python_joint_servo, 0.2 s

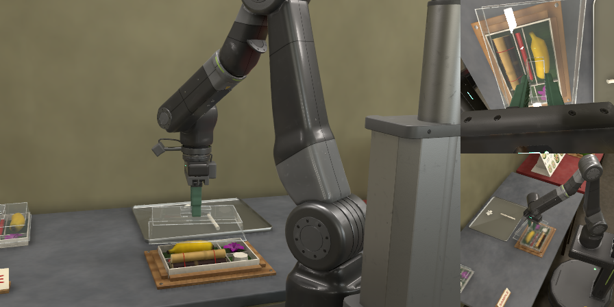R joints -27 24 102 0 53 -51, 437 125 129, 0 1 -100, 98 -21 0, 23. Torso joints 456. Base. Camera -664 474 504, 91 -36 -20, -36 -93 2
arm.servo_j([-0.480, 0.424, 1.786, 0.008, 0.925, -0.884])
arm.gripper.move(0.023)
torso.move(0.456)
base.move(0.000, 0.000, 0.000)

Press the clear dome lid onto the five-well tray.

arm.servo_j([-0.469, 0.412, 1.889, -0.002, 0.836, -1.019])
arm.gripper.move(0.001)
